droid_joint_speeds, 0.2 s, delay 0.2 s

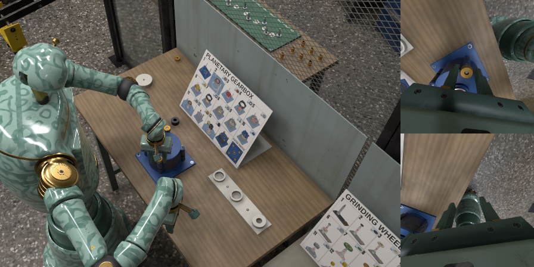R joints 71 76 -68 126 120 -111 -66, 369 -342 173, 1 1 -100, -50 -87 -1, 55. L joints 64 2 -70 97 113 -142 -153, 382 -49 124, 0 0 -100, -93 38 0, 37. Torso joints 351. Base. Camera 281 -987 1511, 16 58 -80, 96 -28 0

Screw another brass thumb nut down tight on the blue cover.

[0.01, 0.01, 0.00, 0.01, 0.01, -0.01, 0.00, 0.50, 0.11, 0.03, -0.09, -0.01, 0.00, 0.16, 0.99, 0.67, -0.004, 0.000, 0.000, 0.00]
